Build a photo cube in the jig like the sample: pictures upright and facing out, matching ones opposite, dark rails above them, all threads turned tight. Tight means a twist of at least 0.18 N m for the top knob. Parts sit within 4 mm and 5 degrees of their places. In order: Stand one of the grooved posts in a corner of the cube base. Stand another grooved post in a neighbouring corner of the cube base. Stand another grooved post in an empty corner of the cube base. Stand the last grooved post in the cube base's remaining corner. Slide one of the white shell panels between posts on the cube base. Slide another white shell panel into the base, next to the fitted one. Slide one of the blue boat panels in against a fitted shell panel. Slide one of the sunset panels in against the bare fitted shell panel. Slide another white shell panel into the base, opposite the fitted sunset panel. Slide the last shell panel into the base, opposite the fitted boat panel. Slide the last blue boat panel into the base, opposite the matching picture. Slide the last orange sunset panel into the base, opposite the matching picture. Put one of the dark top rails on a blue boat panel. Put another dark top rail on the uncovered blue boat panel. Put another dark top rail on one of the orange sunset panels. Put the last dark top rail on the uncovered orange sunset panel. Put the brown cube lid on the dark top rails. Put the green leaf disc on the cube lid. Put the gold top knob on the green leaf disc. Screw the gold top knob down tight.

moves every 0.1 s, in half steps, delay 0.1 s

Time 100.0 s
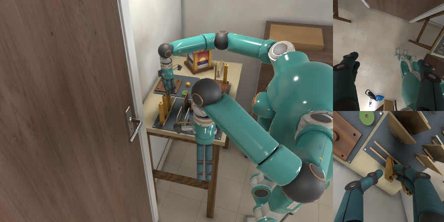C541 R489742570500600500547499411019t500481645i512517647m488518647e559685594 L518670396500600500507500600126t500575645i512426647m488426647e570645354

Rt500504498i500497498m500497498
Rt500509495i500493496m500494496
Rt500512495i500491496m500491496
hold
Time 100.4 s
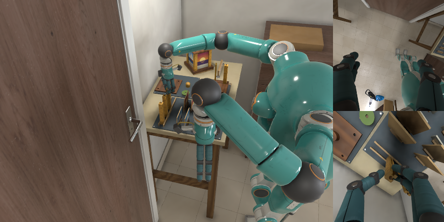C541 R489742570500600500547499411015t500483644i512515646m488515646e559685594 L518670396500600500507500600126t500575645i512426647m488426647e570645354

Ri500491497m500491497
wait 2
R500480500t500511496i500492497
R502460500
R507450507
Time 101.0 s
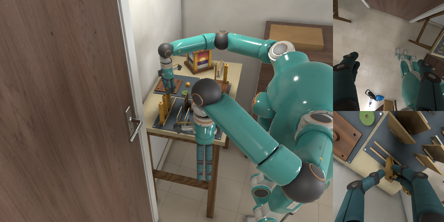C541 R489741570501600500547499412014t500483644i512514646m488515646e559685594 L518670396500600500507500600126t500575645i512426647m488426647e570645354

R515452517
R536452537500500502500
R558458560497500504500
R575466577497502504500
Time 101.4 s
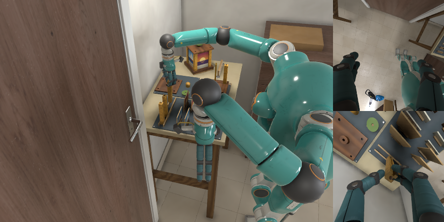C541 R492730574500600500547500411014t500484644i512514646m488515646e563680598 L518670396500600500507500600126t500575645i512426647m488426647e570645354

R580474582495502505500
R582480585495500507500
R586484585495500507500
R588488582495500507500
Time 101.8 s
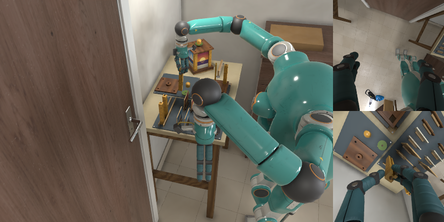C541 R509724592495600497546499411014t500484644i512514646m488515646e584673611 L518670396500600500507500600126t500575645i512426647m488426647e570645354

R589492580495500507500
R591496578495502507500
R591500576495502507500
R594506573495500505500
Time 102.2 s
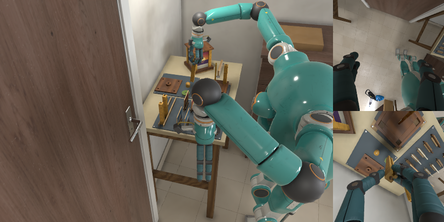C541 R528722609489599493545499411014t500484644i512514646m488515646e609657615 L518670396500600500507500600126t500575645i512426647m488426647e570645354

R591516568495500505500e565426467
R578530560497502506500e545456476
R559542546
R536546527
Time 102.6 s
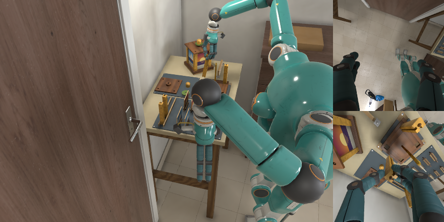C541 R547726623484598490545498411014t500484644i512514646m488515646e623641609 L518670396500600500507500600126t500575645i512426647m488426647e569645354

R516544511
R504528503
R500512500500500500500
hold
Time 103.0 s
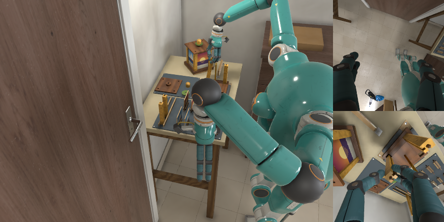C541 R552734627484598490545498411014t500484644i512514646m488515646e623642609 L518670396500600500507500600126t500575645i512426647m488426647e569645354

R502500500
hold
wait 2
R500504500
R502508502
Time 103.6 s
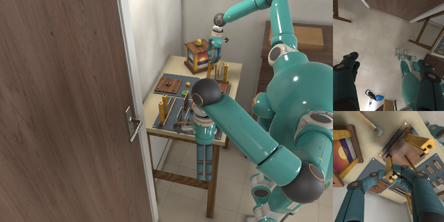C541 R552735627484598490544498410014t500484644i512514646m488515646e623642609 L518670396500600500507500600126t500575645i512426647m488426647e569645354

R502510502
R500508500
R502506500
R506502503
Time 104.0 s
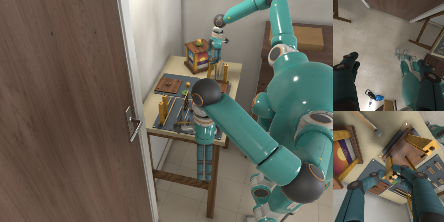C541 R552736627484598490544498410014t500484644i512514646m488515646e623642610 L518670396500600500507500600126t500575645i512426647m488426647e569645354

R507500503
R507500503
R506502503
R502504500
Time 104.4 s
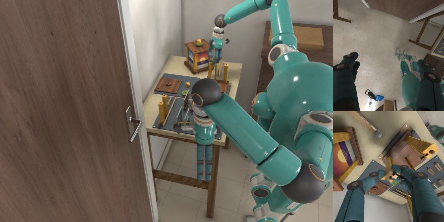C541 R554737628484598490544498410014t500484644i512514646m488515646e623642610 L518670396500600500507500600126t500575645i512426647m488426647e569645354

R491506494503500493500
R481506490507500487500
R476508487509500483500
R478508488509500483500
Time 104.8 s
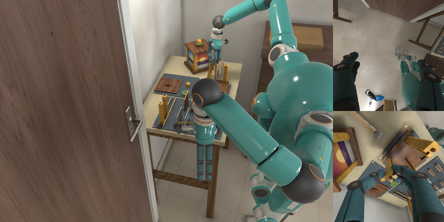C541 R552738627489599492545498410014t500484644i512514646m488515646e621644611 L518670396500600500507500600126t500575645i512426647m488426647e569645354

R479508490507500485500
R485508493506500489500
R491506496
hold
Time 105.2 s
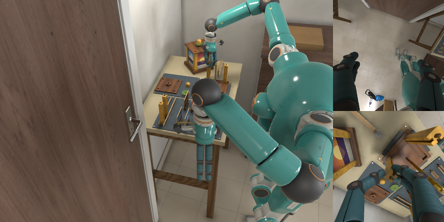C541 R548740625499600498544498410014t500484644i512514646m488515646e616651614 L518670396500600500507500600126t500575645i512426647m488426647e569645354

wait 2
Rt500505498i500496499m500496499
Rt500499500i500499500m500499500
Rt500498500i500502500m500502500
Rt500498500i500503500m500503500
Rt500497500i500504500m500504500
Rt500495500i500507500m500506500
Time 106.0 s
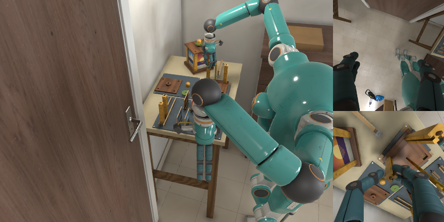C541 R548740625500600498544498410019t500481645i512516646m488517646e615651614 L518670396500600500507500600126t500575645i512426647m488426647e569645354

Rm500506500
Rm500504500
Rt500498501
hold
R500488500
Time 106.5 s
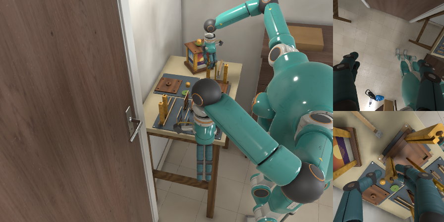C541 R548740625500600498544498410029t500476645i512522646m488523646e615651614 L518670396500600500507500600126t500575645i512426647m488426647e569645354

R500468500
R495448495500498500500i500501500
R486436487500492500500
R469438472500476500500
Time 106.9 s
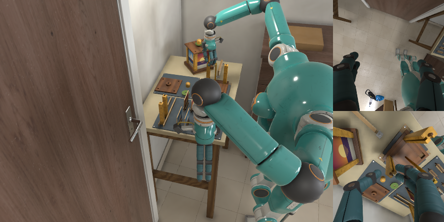C541 R547734624500600498545498411030t500475646i512523646m488523646e617649613 L518670396500600500507500600126t500575645i512426647m488426647e569645354

R452452454500454500500
R439470444502436500500
R436484441502426502500
R439492444500422502500
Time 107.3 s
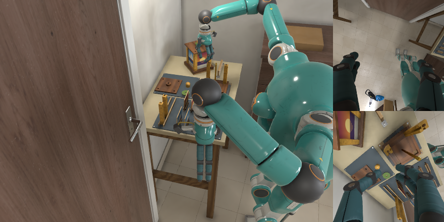C541 R538723616500600499570499428031t500475646i512524646m488523646e612654615 L518670396500600500507500600126t500575645i512426647m488426647e569645354

R445496447500422500500
R449500448502422500500
R451500448502422502500e444534494
R453500448500422502500e445528490
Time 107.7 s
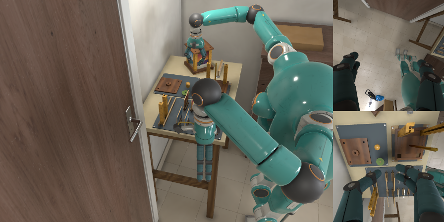C541 R526722604500600499598500478031t500475646i512524646m488523646e600665616 L518670396500600500507500600126t500575645i512426647m488426647e569645354

R455500449500422500500
R458502451502422500500
R458502451502422502500
R459502449500422502500
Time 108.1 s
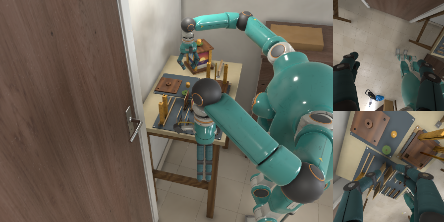C541 R516722593500600499593500536031t500475646i512524646m488523646e588671613 L518670396500600500507500600126t500575645i512426647m488426647e569645354

R459502448500422502500
R457502447502422502500
R457502447502420500500
R457502445502422500500
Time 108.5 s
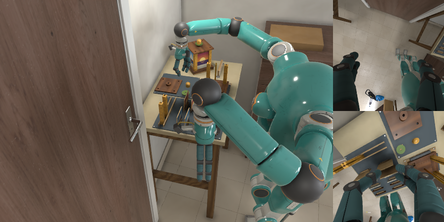C541 R507723582500600499558501581031t500475646i512524646m488523646e576676608 L518670396500600500507500600126t500575645i512426647m488426647e569645354

R456504443500422500500
R453508438500422500500
R447512433500420502500
R447520433502424502500
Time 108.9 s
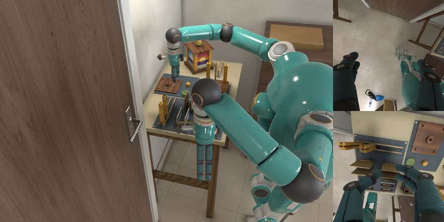C541 R497724570501600499504501600031t500475646i512524646m488523646e564679599 L518670396500600500507500600126t500575645i512426647m488426647e569645354

R447532433502432502500
R457542445500450500500
R476548467500474500500
R490538488
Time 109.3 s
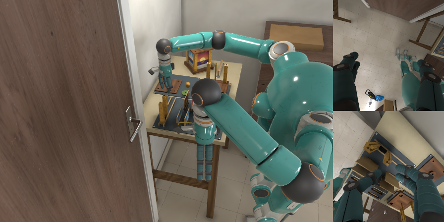C541 R486730556500600500456500590031t500475646i512524646m488523646e553682588 L518670396500600500507500600126t500575645i512426647m488426647e569645354

R498520498
R500506500
hold
hold
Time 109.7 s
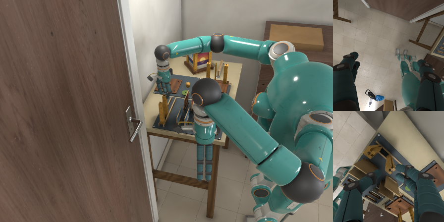C541 R485735554500600500453500588031t500475646i512524646m488523646e552685587 L518670396500600500507500600126t500575645i512426647m488426647e569645354

hold
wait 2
R498514498
R496526497
R496532499
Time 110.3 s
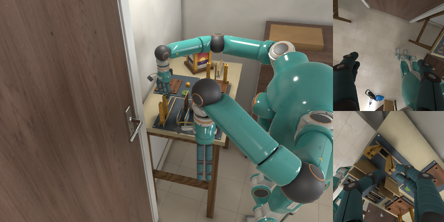C541 R485736554500600500454500589031t500475646i512524646m488523646e552685587 L518670396500600500507500600126t500575645i512426647m488426647e569645354

R498526502
R500516500
hold
hold
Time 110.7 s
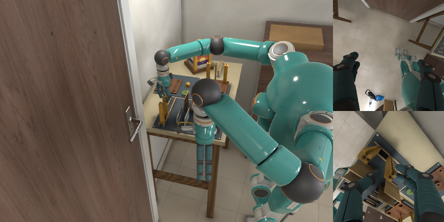C541 R485742554500600500454500589031t500475646i512524646m488523646e552688586 L518670396500600500507500600126t500575645i512426647m488426647e569646354

hold
Rt500509500i500493501m500493501
Rt500512500i500489501m500489501
R500500500t500511500i500489500m500489500
Rt500503499i500497499m500497499
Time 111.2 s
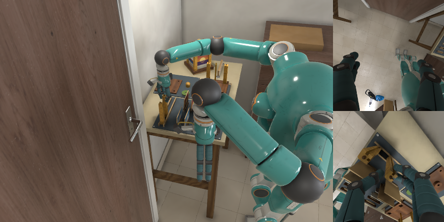C541 R485742554500600500453500589017t500483646i512517647m488517647e552688586 L518670396500600500507500600126t500575645i512426647m488426647e569645354

Rt500507496i500496497m500495497
Rt500512494i500493496m500492496
Rt500513494i500491496m500491496
R500500500t500512495i500491497m500490496
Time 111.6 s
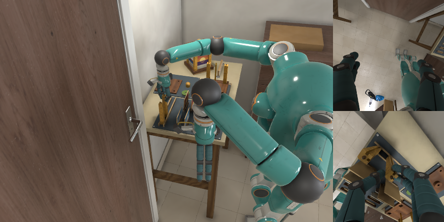C541 R485742554500600500453500589014t500485645i512516646m488516646e552688586 L518670396500600500507500600126t500575645i512426647m488426647e569646354

Rm500490497
Rt500511496
hold
R500488500
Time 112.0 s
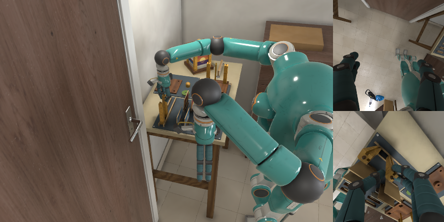C541 R485742554500600500454500589014t500485645i512516646m488516646e552688586 L518670396500600500507500600126t500575645i512426647m488426647e569645354

R500468500
R505448505500502500500
R512438514500504500500
R528432534498518498500
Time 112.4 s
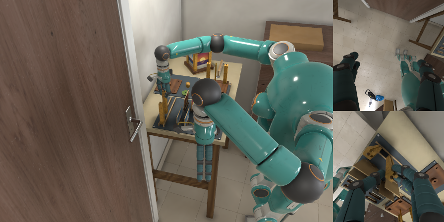C541 R486732555500600500455500589014t500485645i512516646m488516647e553683588 L518670396500600500507500600126t500575645i512426647m488426647e569645354

R548432558497538495500
R565438577495556493500
R574452585495570493500
R576466583496576491500
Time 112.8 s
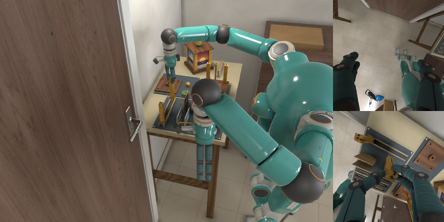C541 R496720568502600497484503599014t500485645i512516646m488516647e560678596 L518670396500600500507500600126t500575645i512426647m488426647e569645354

R577480578494576489500
R578492574494576487500
R580504572496576487500
R584514573499576486500
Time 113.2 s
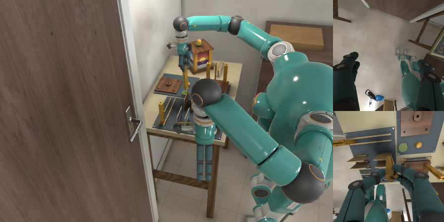C541 R513717584507599491541505591014t500485645i512516646m488516647e578673608 L518670396500600500507500600126t500575645i512426647m488426647e569646354

R588526574499576484500
R583540568499568486500
R572554558500556488500
R551558540500538490500
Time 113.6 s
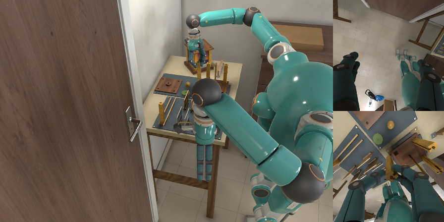C541 R533725601511598485584499554014t500485645i512516646m488516647e601665616 L518670396500600500507500600126t500575645i512426647m488426647e569645354

R528558522499518494500
R510544510500506498500
R501522504
hold
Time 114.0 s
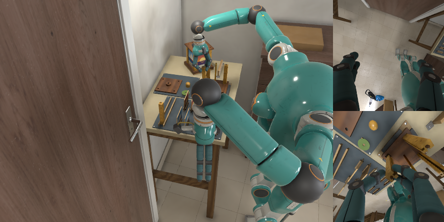C541 R537734604512598484588496547014t500485645i512516646m488516647e604665616 L518670396500600500507500600126t500575645i512426647m488426647e569646354

hold
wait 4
R499506496
R497510493
R499510496
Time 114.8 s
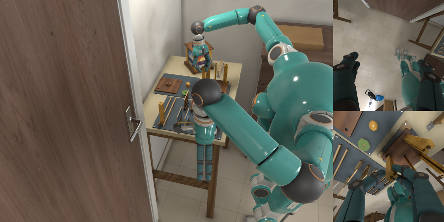C541 R537735603512598485588496547014t500485645i512516646m488516647e603665616 L518670396500600500507500600126t500575645i512426647m488426647e569645354

R500508500
R497506504
R497504507
R497500507
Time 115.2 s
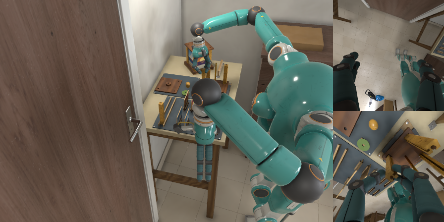C541 R536736603512598485588496547014t500485645i512516646m488516647e603666616 L518670396500600500507500600126t500575645i512426647m488426647e569645354

R497500507
R497502506
R498504502
R503506493506500503500
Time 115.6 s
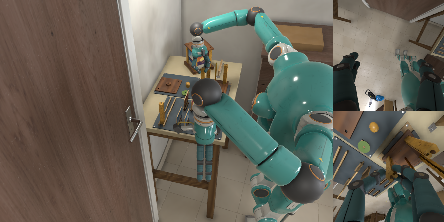C541 R536737605512598484588496547014t500485645i512516646m488516647e602667616 L518670396500600500507500600126t500575645i512426647m488426647e569645354

R509506485511500506500
R514506480515500509500
R512508478515500509500
R510510479513500508500i500492498m500490496
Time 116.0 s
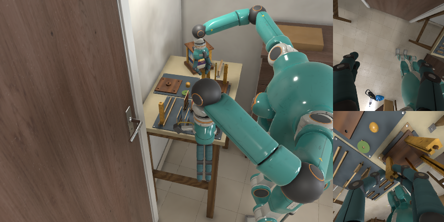C541 R538738601508599493588497547014t500485645i512516646m488516647e606663616 L518670396500600500507500600126t500575645i512426647m488426647e569645354

R509510483511500506500
hold
hold
hold
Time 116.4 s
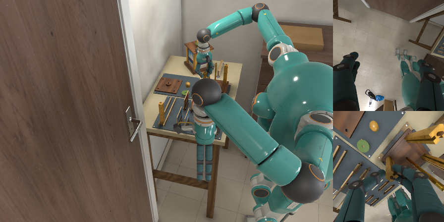C541 R539740599504600499588497547014t500485645i512516646m488516646e607662616 L518670396500600500507500600126t500575645i512426647m488426647e569645354

hold
Rt500506498i500496499m500495498
Rt500499500i500499500m500499500
Rt500498500i500502500m500501500
Rt500497500i500503500m500503500
Rt500497500i500504500m500504500
Rt500494500i500507500m500507500
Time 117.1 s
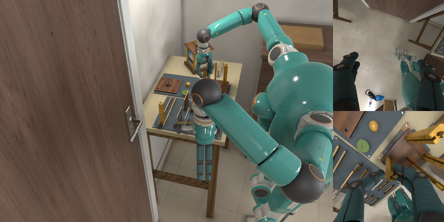C541 R539740599504600499588497547019t500482645i512518647m488518647e607662616 L518670396500600500507500600126t500575645i512426647m488426647e569646354

Ri500505500
Rt500496500m500504500
Rt500498500m500501500
hold
R500490500
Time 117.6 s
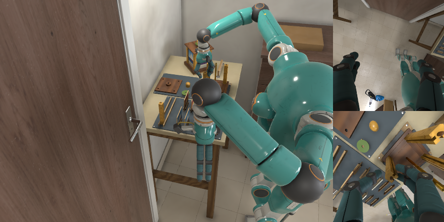C541 R539740599504600499588497547030t500476645i512523647m488524647e607662616 L518670396500600500507500600126t500575645i512426647m488426647e569645354

R500470498
R497450495500498500500
R492436490500496500500
R478436478500488500500
